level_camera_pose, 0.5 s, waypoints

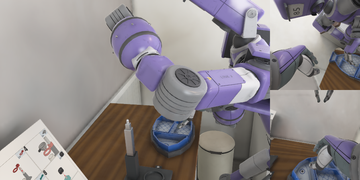R 112 493 826, -57 82 4, -63 -46 62, 40, tips 15 19 124, 21 75 125, 4 74 125, -13 75 122. L 9 245 855, -13 90 42, -68 22 -69, 16, tips 15 -31 125, 21 -63 125, 4 -62 125, -13 -63 121. Base. Camera 1417, -3 39 92, 100 8 0
R528623457443582504437454562040t500500500i500500500m500500500r500500500 L502561464487590542432522431016t500500500i500500500m500500500r500500500 B500500500

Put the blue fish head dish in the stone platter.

R522615473443582504437453562041t500499500 L502561464487590542432522431017r500501500
